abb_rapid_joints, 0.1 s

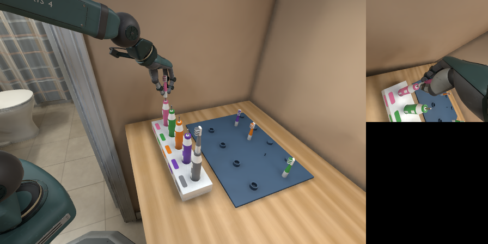R joints 17 -3 117 27 -9, 521 -132 189, 1 -11 -99, 99 -17 3, 4, tips 14 38 124, 21 56 125, 4 57 126. Torso joints 516. Base. Camera 53 -459 485, 70 38 -61, 49 -87 2
MoveAbsJ [17.1,-3.1,116.6,27.2,-9.3], vmax, fine, tool0;
g_MoveTo 3.6;
Set_thumb [14.3,37.8,123.7];
Set_index [21.4,55.7,125.0];
Set_middle [4.4,57.1,125.5];
Set_torso [516.4];
Set_base [0.0,0.0,0.0];

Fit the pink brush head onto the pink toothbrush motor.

MoveAbsJ [17.1,-3.0,116.8,26.9,-9.2], vmax, fine, tool0;
g_MoveTo 0.0;
Set_thumb [15.8,48.6,119.9];
Set_index [20.9,47.7,122.0];
Set_middle [4.3,53.5,123.9];
